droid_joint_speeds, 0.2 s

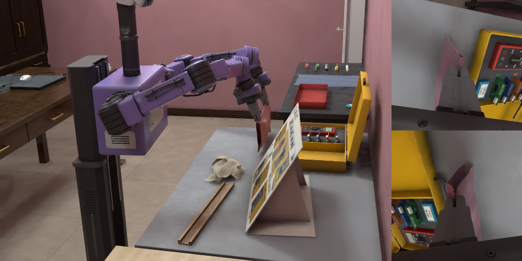R joints 114 -16 76 68 -52 -95 26, 481 175 145, 33 -3 -94, -94 9 -34, 2. L joints 74 83 117 113 -64 -101 -35, 499 389 144, 33 -3 -94, 94 -9 33, 2. Torso joints 640. Base. Camera 622 -1750 756, -19 93 -32, 98 18 -4

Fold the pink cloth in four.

[-0.04, 0.02, 0.05, 0.01, -0.05, -0.05, 0.03, 0.97, 0.00, 0.00, 0.00, 0.01, 0.00, 0.00, 0.00, 1.00, 0.000, 0.000, 0.000, 0.00]
